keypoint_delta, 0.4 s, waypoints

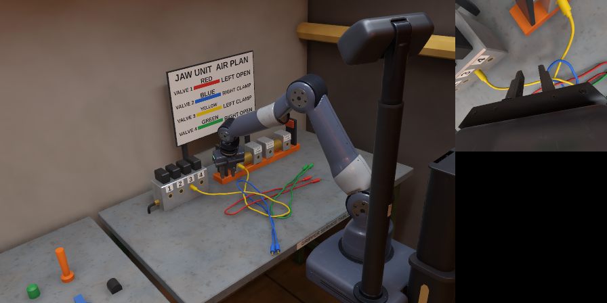R -53 766 1392, -11 95 31, 95 0 31, 32. Base. Camera 868, -3 43 90, 100 7 0

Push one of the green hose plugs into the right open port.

R613505566524500521530500486 B500500500
